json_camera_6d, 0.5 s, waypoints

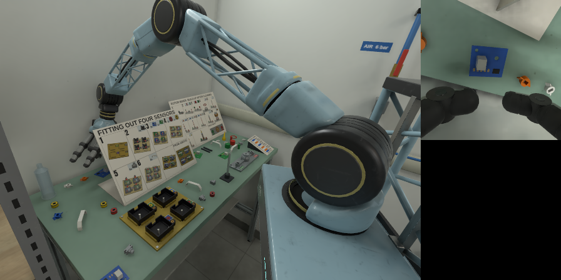R -481 70 923, -25 93 27, -22 22 -95, 23, tips 0 -25 158, 30 124 157, 0 22 160, -30 125 157. Base. Camera 584, 8 -90 -43
{"arm": {"position": [-0.481, 0.070, 0.923], "rotation": [0.944, 0.296, -0.147, -0.216, 0.216, -0.952], "gripper": 0.023, "thumb": [0.000, -0.025, 0.158], "index": [0.030, 0.124, 0.157], "middle": [0.000, 0.022, 0.160], "ring": [-0.030, 0.125, 0.157]}, "base": [0.000, 0.000, 0.000]}

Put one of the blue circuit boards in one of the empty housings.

{"arm": {"position": [-0.481, 0.130, 0.950], "rotation": [0.918, 0.330, -0.219, -0.291, 0.187, -0.938], "gripper": 0.023, "thumb": [0.000, -0.025, 0.158], "index": [0.030, 0.125, 0.157], "middle": [0.000, 0.023, 0.160], "ring": [-0.030, 0.125, 0.157]}, "base": [0.000, 0.000, 0.000]}
